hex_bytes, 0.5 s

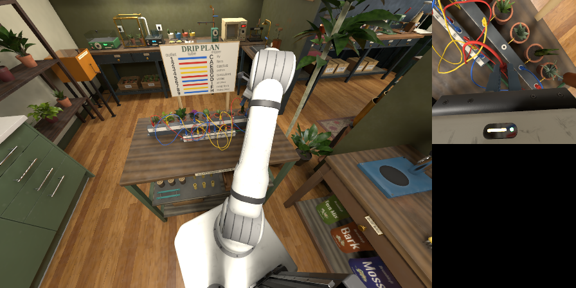R 161 496 764, -26 93 26, 45 -12 89, 12. Base. Head -26 49. Camera 719, 0 75 66, 100 0 0

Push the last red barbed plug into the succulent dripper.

889859BC8821B6FA20FF8800800800800800
